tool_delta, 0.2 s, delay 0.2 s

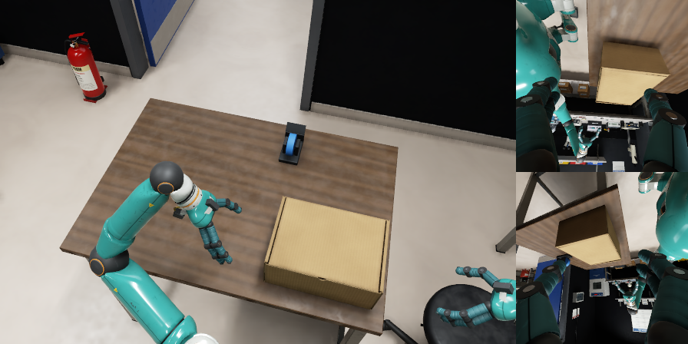R 447 906 338, -59 71 38, -55 -1 -83, 105, tips 0 -62 146, 12 59 147, -12 60 147. L -62 917 493, 55 83 -12, 19 1 98, 126, tips 0 72 146, 12 -71 147, -12 -71 147. Base. Camera 1184, 1 80 60, 100 -1 0

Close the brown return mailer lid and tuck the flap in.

R500500499500500500521t500487500i500514500m500515500 L502501497499499500501t500503500i500497500m500497500 B500500500
